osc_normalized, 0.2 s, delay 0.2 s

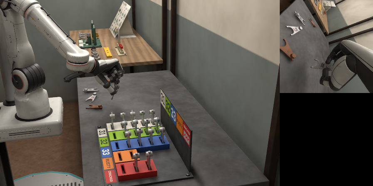R 454 -64 107, 56 2 -83, 31 92 23, 8, tips 24 44 154, 25 84 157, 9 64 89, -14 61 80, -31 59 72. Base. Camera 290 -1461 665, 17 91 -38, 98 -20 -2

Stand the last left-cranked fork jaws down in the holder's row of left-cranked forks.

[-0.003, -0.176, 0.090, -0.110, -0.303, 0.063, 1.00, 0.000, 0.000, 0.000, 0.000, 0.000, 0.000, 0.000, 0.000, 0.000, 0.000, 0.000, 0.000, 0.000, 0.000, 0.000, 0.000, 0.000, 0.000]
